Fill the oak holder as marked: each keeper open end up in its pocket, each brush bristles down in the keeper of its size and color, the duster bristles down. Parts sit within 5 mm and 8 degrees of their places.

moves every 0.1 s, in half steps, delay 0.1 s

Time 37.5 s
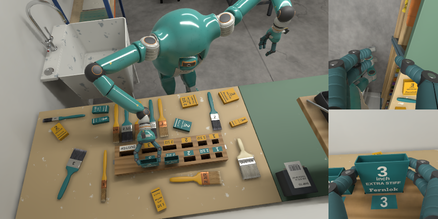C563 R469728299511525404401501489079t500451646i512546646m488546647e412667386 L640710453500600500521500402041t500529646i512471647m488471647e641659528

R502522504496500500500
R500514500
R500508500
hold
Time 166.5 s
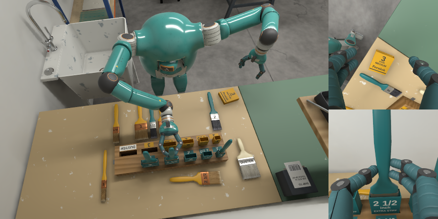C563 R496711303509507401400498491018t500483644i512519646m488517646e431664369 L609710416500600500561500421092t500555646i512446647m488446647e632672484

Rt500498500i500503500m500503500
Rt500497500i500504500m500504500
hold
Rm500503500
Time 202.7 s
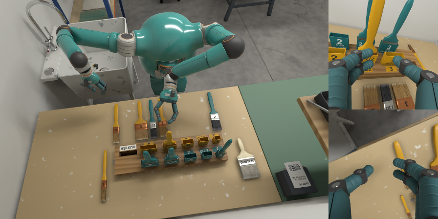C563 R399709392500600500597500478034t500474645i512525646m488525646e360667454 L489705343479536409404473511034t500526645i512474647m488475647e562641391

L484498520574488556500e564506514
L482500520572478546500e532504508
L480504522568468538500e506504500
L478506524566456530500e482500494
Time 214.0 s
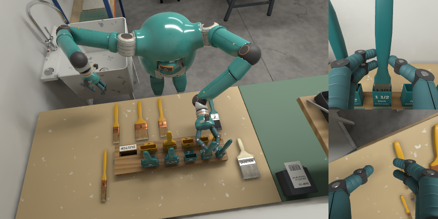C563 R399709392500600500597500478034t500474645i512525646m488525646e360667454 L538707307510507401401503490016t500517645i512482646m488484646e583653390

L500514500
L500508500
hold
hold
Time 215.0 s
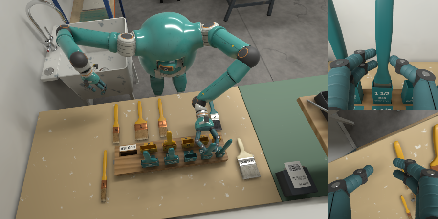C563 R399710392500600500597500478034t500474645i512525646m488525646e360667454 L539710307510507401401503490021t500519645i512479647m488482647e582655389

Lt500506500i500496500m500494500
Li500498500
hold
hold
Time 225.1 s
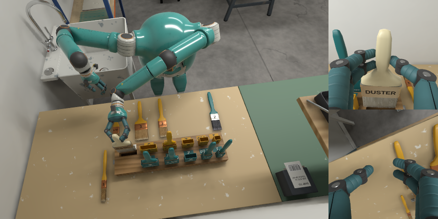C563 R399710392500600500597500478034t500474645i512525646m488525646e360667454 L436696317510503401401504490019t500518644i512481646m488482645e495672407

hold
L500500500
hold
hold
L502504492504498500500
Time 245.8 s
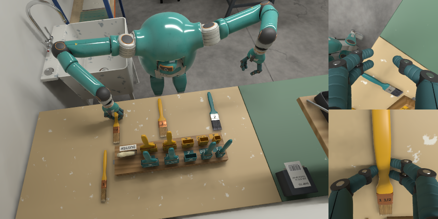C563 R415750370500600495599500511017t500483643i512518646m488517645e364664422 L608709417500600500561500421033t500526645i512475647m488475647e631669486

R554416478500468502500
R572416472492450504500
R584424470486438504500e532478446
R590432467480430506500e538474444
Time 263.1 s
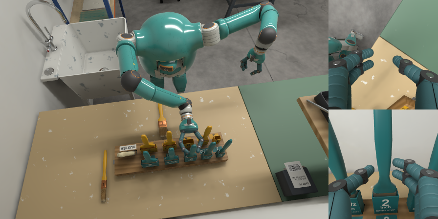C563 R520711306508506400400498492032t500475645i512524646m488524647e455664370 L608709417500600500561500421033t500526645i512475647m488475647e631669486

R494490542
R492488556
R492486560t500501500i500499500m500499500
R492480556t500507499i500495499m500495499
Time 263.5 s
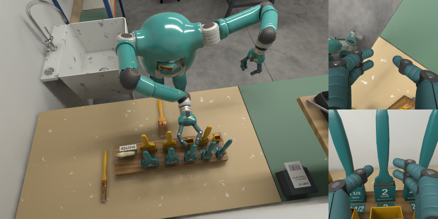C563 R519709316508506401400498492034t500474645i512525646m488525646e455661371 L608709417500600500561500421033t500526645i512475647m488475647e631669486

R478472558506504496500t500501500i500499500m500499500
R454460566514508492500t500507499i500494499m500494499
R430452564524514480500t500499501i500501501m500501501e436446512
R410452553534522462500t500504500i500497500m500497500e406454513
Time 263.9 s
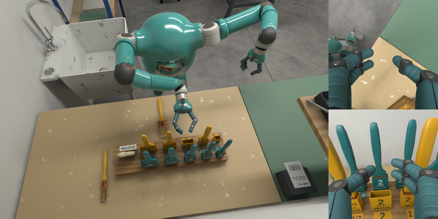C563 R511702330505513401400503496025t500479645i512521646m488521646e450654372 L608709417500600500561500421033t500526645i512475647m488475647e631669486

R400460535540530448500t500497501i500501501m500502501e382476511
R394470519542536438500i500501500m500501500
R392478509542542432500
R392486501538548430500t500499500
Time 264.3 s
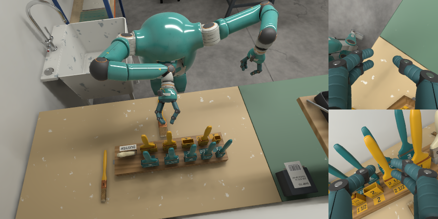C563 R489695337494542409411540524027t500477645i512521647m488522647e427648375 L608709417500600500561500421033t500526645i512475647m488475647e631669486

R394492495534552434500
R392498489530554438500
R388502483528558440500e400516553
R388508477528560442500e410516557
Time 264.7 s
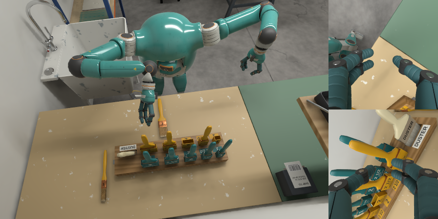C563 R466694336488567427456563564028t500477645i512522646m488522646e401652383 L608709417500600500561500421033t500526645i512475647m488475647e631669486

R390512473526560446500e424520554
R388520469524562450500e436522550
R392524463522564454500e450520542
R396528459522566456500
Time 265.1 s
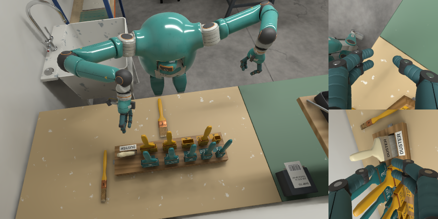C563 R442698330489584447517554582028t500477645i512522646m488522646e384656395 L608709417500600500561500421033t500526645i512475647m488475647e631669486

R400536453522568458500
R404540447520570460500
R414546444522570464500
R426550440522572470500
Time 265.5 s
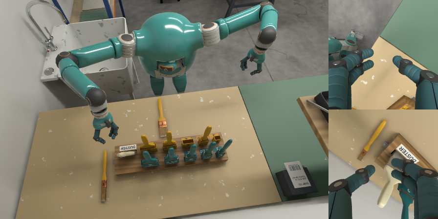C563 R423705321494593464565531570028t500477645i512522646m488522646e378661399 L608709417500600500561500421033t500526645i512475647m488475647e631669486

R438558434522570474500e536518454
R448566430520568480500e550524442
R462568430514556486500
R476580436510540492500
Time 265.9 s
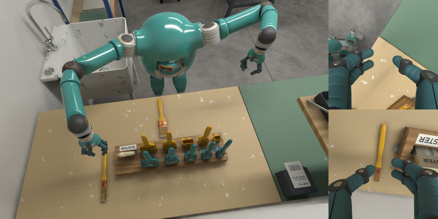C563 R409719306500599484597504524028t500477645i512522646m488522646e386665389 L608709417500600500561500421033t500526645i512475647m488475647e631669486

R488578450504522496500
R496566470
R500542488
R500518496
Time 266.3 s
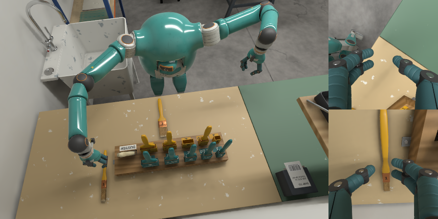C563 R406733297502599487600499510028t500477645i512522646m488522646e396675379 L608710417500600501561500421033t500526645i512475647m488475647e631669486

R500504500498500500500
hold
hold
R506504498
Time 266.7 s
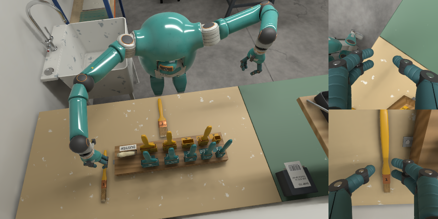C563 R406736297502599486600500510028t500477645i512522646m488522646e396676379 L608709417500600500561500421033t500526645i512475647m488475647e631669486

R510512496
R510524496
R506532498
R502536500
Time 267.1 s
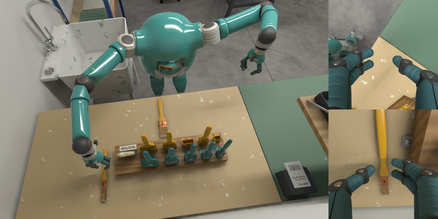C563 R408739296502599486600500510028t500477645i512522646m488522646e396677378 L608709417500600500561500421033t500526645i512475647m488475647e631669486

R500536500
R500534500
R500532500t500503500i500497500m500497500
R500526500t500504499i500497499m500497499
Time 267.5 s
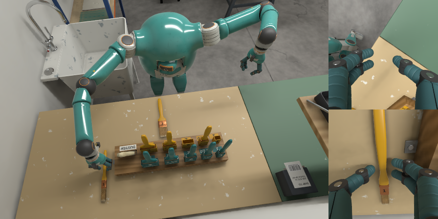C563 R408747296502599486600500510028t500477645i512522646m488522646e397681378 L608709417500600500561500421033t500526645i512475647m488475647e631669486

R500520500t500502500i500498500m500498500e502502500
Rt500504499i500497500m500497500
Rt500500501i500500501m500500501
R498502500t500503499i500498499m500498499
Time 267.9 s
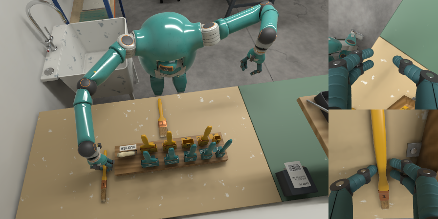C563 R408750296502599486600500510021t500481645i512519646m488519646e397682378 L608709417500600500561500421033t500526645i512475647m488475647e631669486

Rt500509497i500493498m500493498
Rt500517493i500487496m500487495
Rt500520491i500485495m500484494
Rt500517492m500487495
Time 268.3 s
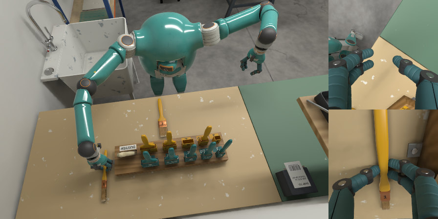C563 R408750296502599486600500510011t500487643i512515645m488514645e397682378 L608709417500600500561500421033t500526645i512475647m488475647e631669486

Rt500518492i500484494m500486495
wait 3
R500478500
R502450502
R506418504
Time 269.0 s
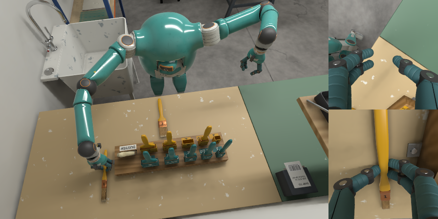C563 R408749296502599486600500510010t500487644i512515645m488514645e397682378 L608709417500600501561500421033t500526645i512475647m488475647e631669486

R512396508500498502500
R518384512500492502500
R526380516498484502500e498442512
R534382520494476502500e494442516
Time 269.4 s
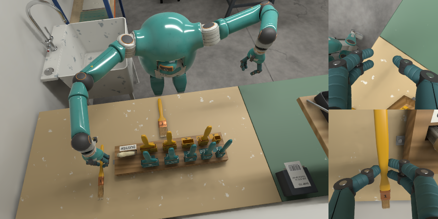C563 R410728298501599486599501512010t500487644i512515645m488514645e396672379 L608709417500600500561500421033t500526645i512475647m488475647e631669486

R542384524492470504500e494446520
R550392528490462506500
R560398530488456508500
R568400532484450510500
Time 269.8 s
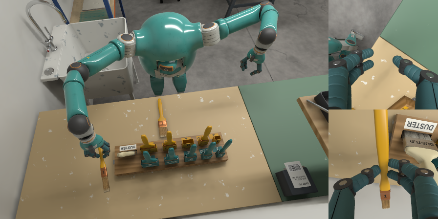C563 R419703303502598480594505534010t500487644i512515645m488514645e394661383 L608710417500600501561501421033t500526645i512475647m488475647e631669486

R574414534482444512500
R580422536480442514500
R586428536478442516500e508464510
R594434535478440520500
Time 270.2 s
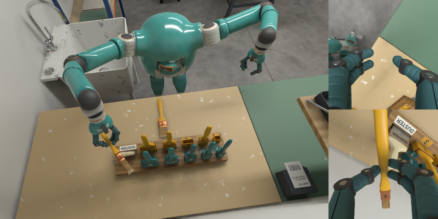C563 R435683310504595468572520567010t500487644i512515645m488514645e394654387 L608709417500600500561500421033t500526645i512475647m488475647e631669486

R598442535478442520500
R604452535478444522500
R604460535476446524500t500517492m500485494
R610464535474446526500e542472490
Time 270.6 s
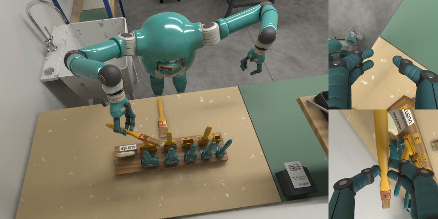C563 R456670318506589454533542585010t500487644i512515645m488514645e398648387 L608709417500600501561500421033t500526645i512475647m488475647e631669486

R612470533474450528500e548470490
R614476531472450530500e558474486
R614484531470452532500e564476486
R612490529468454536500
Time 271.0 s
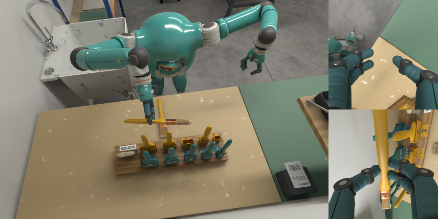C563 R477664324508581442494559581010t500487644i512515645m488514645e409642384 L608709417500600500561500421033t500526645i512475647m488475647e631669486

R616492527468454538500
R616502523466458542500
R614506521464460544500
R614508521462460548500e598478503
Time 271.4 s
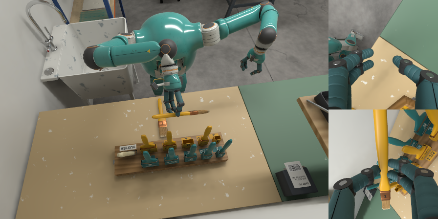C563 R505662330510566425446567552010t500487644i512515645m488514645e426638381 L608709417500600500561500421033t500526645i512475647m488475647e631669486

R608512517460464552500
R606518511458466556500
R604526505458470560500
R602532501456476562500
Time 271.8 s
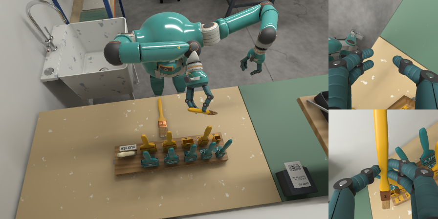C563 R529664333511546412413548514010t500487644i512515645m488514645e448634383 L608709417500600500561500421033t500526645i512475647m488475647e631669486

R596542495456482560500
R584554484464488548500
R564560476474494532500
R536558474486496516500
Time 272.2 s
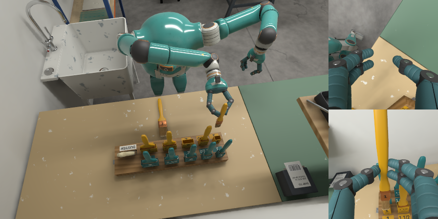C563 R550673332510521403401507492010t500487644i512515645m488514645e473639387 L608709417500600500561500421033t500526645i512475647m488475647e631669486

R516550480494498504500
R504528488
hold
hold
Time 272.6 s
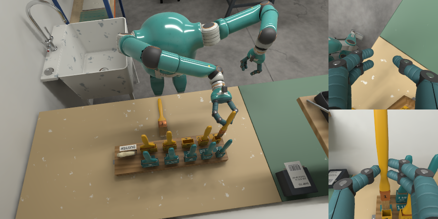C563 R555683327510515402401499490010t500487644i512515645m488514645e480647387 L608709417500600500561500421033t500526645i512475647m488475647e631669486

hold
R496504502502502500500
R494508502504504500500
R496508502
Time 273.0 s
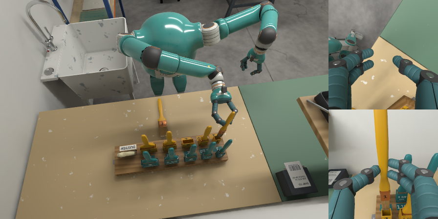C563 R555683328509516402400499491010t500487644i512515645m488514645e480647387 L608709417500600500561500421033t500526645i512475647m488475647e631669486

R498508502
R500512502
R500518500
R500522500
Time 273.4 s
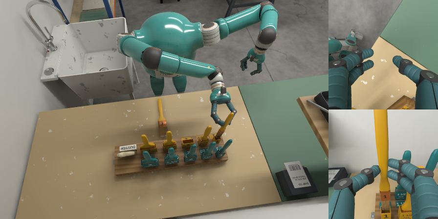C563 R555686328508517402400499492010t500487644i512515645m488514645e480648387 L608709417500600500561500421033t500526645i512475647m488475647e631669486

R500526500
R500532500
R500540500
R500546500e514520500
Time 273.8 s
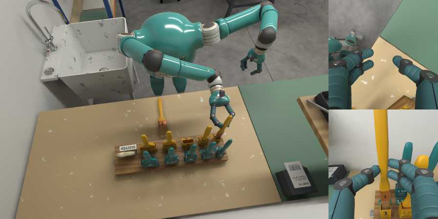C563 R554692328508517402400499492010t500487644i512515645m488514645e481651386 L608709417500600500561500421033t500526645i512475647m488475647e631669486

R500548500
R502542502
R500538500
R500534500
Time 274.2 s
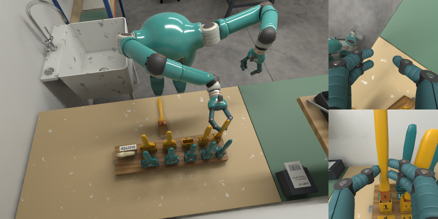C563 R555702328508517402400499492010t500487644i512515645m488514645e484656385 L608709417500600500561500421033t500526645i512475647m488475647e631669486

R500532500
R500528500
R500524500
R500518500
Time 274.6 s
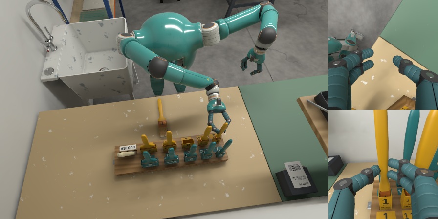C563 R555708328508517402400499492010t500487644i512515645m488514645e485660385 L608709417500600500561500421033t500526645i512475647m488475647e631669486

R500514500
hold
hold
hold
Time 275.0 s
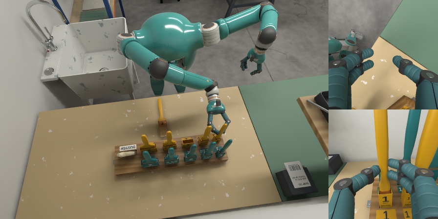C563 R555711328508517402400499492010t500487644i512515645m488514645e486662385 L608709417500600500561500421033t500526645i512475647m488475647e631669486

Rt500509497i500491497m500492497
Rt500499500i500499500m500499500
Rt500499500i500501500m500502500
Rt500498500i500503500m500503500
Rt500497500i500504500m500504500
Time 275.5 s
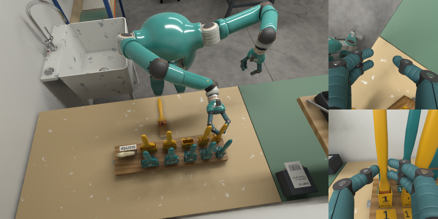C563 R555711328508517402400499492014t500485644i512516646m488515646e486662385 L608709417500600500561500421033t500526645i512475647m488475647e631669486

hold
Rt500497500m500503500
Rt500497500i500502500m500503500
R500498510t500497501m500503501
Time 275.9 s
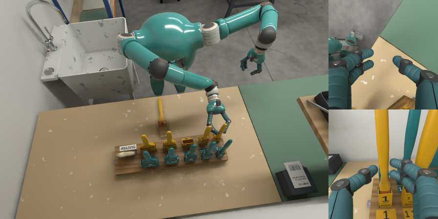C563 R555711328508517402400499492020t500482644i512519646m488518646e486662385 L608709417500600500561500421033t500526645i512475647m488475647e631669486

R498496526t500497501i500502501
R496490544
R494486556
R490486558502502496500t500495500i500504500m500504500
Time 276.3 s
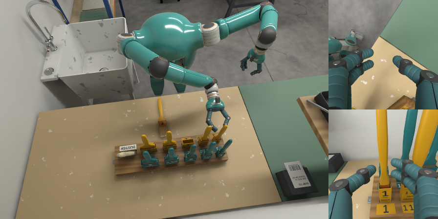C563 R554710332508517402400499492026t500479645i512521646m488521647e486660385 L608709417500600500561500421033t500526645i512475647m488475647e631669486

R484490550504506492500
R472492542514512476500
R456498538526520454500
R446502534534528436500
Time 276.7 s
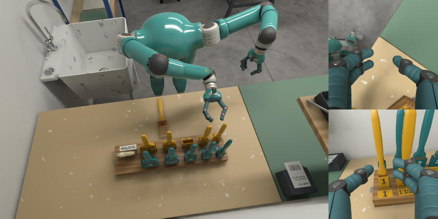C563 R550707345506521402400508496034t500474645i512525647m488525647e485657386 L608709417500600500561500421033t500526645i512475647m488475647e631669486

R446506528538534430500e446504466
R446510526538538428500e448488476
R446510526538542430500e448480482
R444512524536546432500e444478484
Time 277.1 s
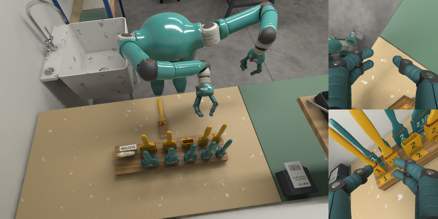C563 R538709352500545411419552527035t500473645i512525647m488525647e473657379 L608709417500600500561500421033t500526645i512475647m488475647e631669486

R440518524536550436500e438496478
R438514524536554438500e432510474
R436518526534558442500
R434520526534560446500
